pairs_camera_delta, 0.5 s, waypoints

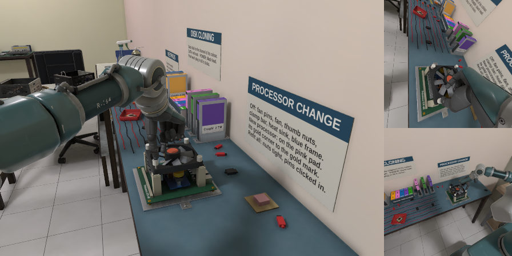R -77 55 673, -4 94 33, 36 -30 88, 12, tips 15 28 124, 15 66 126, 6 44 74, -10 40 66, -21 39 59. Base. Camera 429, -1 -92 -38

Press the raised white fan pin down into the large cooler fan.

position x=+1 y=+21 z=+8 grip=+1 thumb thumb_x=+0 thumb_y=-1 thumb_z=+0 index index_x=+0 index_y=-1 index_z=+0 middle middle_x=+0 middle_y=+0 middle_z=+0 ring ring_x=+0 ring_y=+0 ring_z=+0 little little_x=+0 little_y=+0 little_z=+0 | base forward=+0 left=+0 turn_left=+0.0
